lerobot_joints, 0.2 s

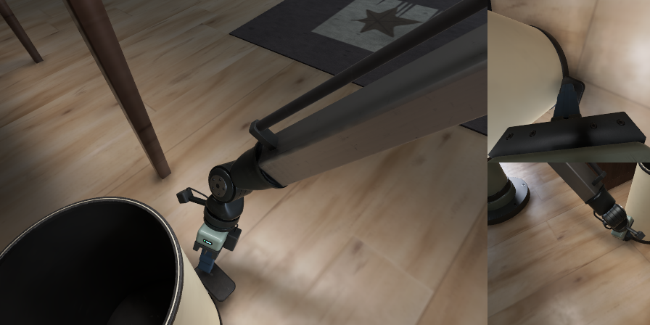R joints -30 48 306 315 41 -40 156, 772 532 65, 0 49 -87, 41 -79 -45, 0. Camera 511 609 681, 49 -41 -77, -71 -70 -8
{"j1.pos": -30.5, "j2.pos": 48.3, "j3.pos": 306.3, "j4.pos": 314.7, "j5.pos": 41.1, "j6.pos": -40.0, "j7.pos": 156.0, "grip.pos": 0}

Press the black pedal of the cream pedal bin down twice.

{"j1.pos": -30.5, "j2.pos": 48.6, "j3.pos": 303.7, "j4.pos": 312.0, "j5.pos": 40.9, "j6.pos": -40.2, "j7.pos": 156.3, "grip.pos": 0}
